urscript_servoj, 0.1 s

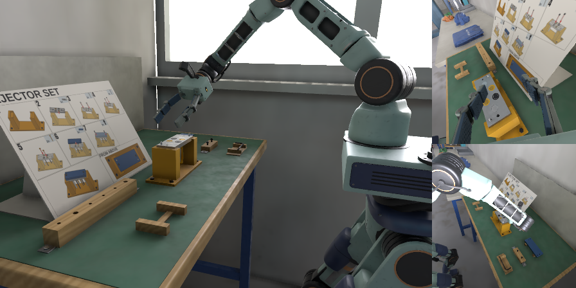R joints 26 46 3 85 56 72 51, 612 -12 156, 23 79 -57, 96 -28 0, 80. Torso joints 384. Base. Camera 140 865 346, 33 -91 -26, -94 -34 2
servoj([0.4591, 0.8035, 0.0551, 1.4907, 0.9824, 1.2517, 0.8987])
rq_move(108)
set_torso([0.384])
set_base([0.000, 0.000, 0.0000])

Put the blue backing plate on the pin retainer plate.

servoj([0.4364, 0.9383, 0.0550, 1.2224, 0.8862, 1.4152, 0.9525])
